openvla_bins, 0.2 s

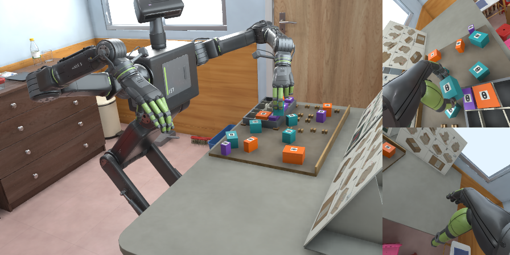R -104 -15 1051, 10 91 41, 79 18 -58, 96, tips 15 -12 123, 21 106 124, 4 106 125, -13 107 122, -28 104 102. L 333 -93 1443, 11 91 41, 24 -42 88, 50, tips 15 -14 124, 24 -80 125, 6 -80 125, -10 -41 57, -22 -41 52. Camera 658, -10 -91 -41

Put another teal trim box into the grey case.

128 128 128 128 128 128 255 128 128 128 128 128 128 128 128 128 128 128 128 128 128 128 96 119 156 131 153 139 95 128 128 128 128 128 128 128 128 128 128 128 128 128 128 128
